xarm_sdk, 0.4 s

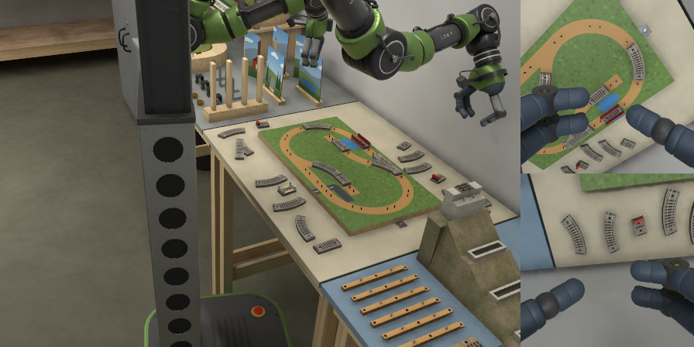R 639 -40 1070, 0 -2 -100, -26 97 -2, 35, tips 0 -26 130, 12 26 131, -12 26 131. L 300 271 1106, 0 0 -100, 50 87 0, 28, tips 0 23 130, 12 -22 131, -12 -22 131. Base. Camera -113 -1082 1663, 17 82 -55, 98 -17 4
right.set_servo_cartesian([639.0, -39.8, 1070.2, -178.8, -0.1, -165.1])
right.set_gripper_position(236)
right.move_thumb(0.0, -26.3, 129.6)
right.move_index(11.5, 25.9, 131.0)
right.move_middle(-11.5, 25.9, 131.0)
left.set_servo_cartesian([299.8, 271.0, 1106.0, 180.0, 0.0, 150.0])
left.set_gripper_position(189)
left.move_thumb(0.0, 23.3, 129.8)
left.move_index(11.5, -21.8, 130.9)
left.move_middle(-11.5, -21.8, 131.1)
base.move(0.0, 0.0, 0.0)

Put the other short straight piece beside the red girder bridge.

right.set_servo_cartesian([639.1, -40.2, 1070.1, -178.8, -0.1, -165.1])
right.set_gripper_position(237)
right.move_thumb(0.0, -26.4, 129.5)
right.move_index(11.5, 26.0, 130.9)
right.move_middle(-11.5, 26.0, 130.9)
left.set_servo_cartesian([300.1, 270.4, 1106.2, 179.9, 0.1, 150.0])
left.set_gripper_position(190)
left.move_thumb(0.0, 23.4, 129.7)
left.move_index(11.5, -21.9, 130.9)
left.move_middle(-11.5, -21.9, 131.0)
base.move(-0.4, 0.0, 1.6)
